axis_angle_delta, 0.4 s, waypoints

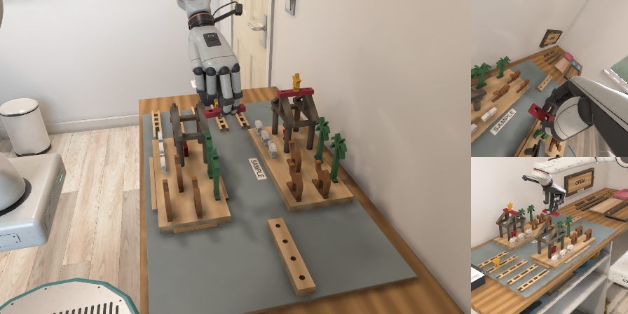R 634 64 230, 2 -1 -100, 14 -99 1, 20, tips 21 45 177, 34 86 178, 9 85 178, -15 61 80, -31 60 73. Base. Camera 472 -778 630, 18 82 -54, 97 -22 -1

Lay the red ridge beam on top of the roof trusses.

position: -6.3 7.8 2.2; rotation: 0.15 0.26 -0.95 3.9; gripper: 0.5; thumb: 0.1 1.0 -0.3; index: -0.1 -0.4 -0.1; middle: 0.0 -0.5 -0.2; ring: 0.0 0.1 0.0; little: 0.1 -0.1 0.0
base: 0.0 0.0 0.0
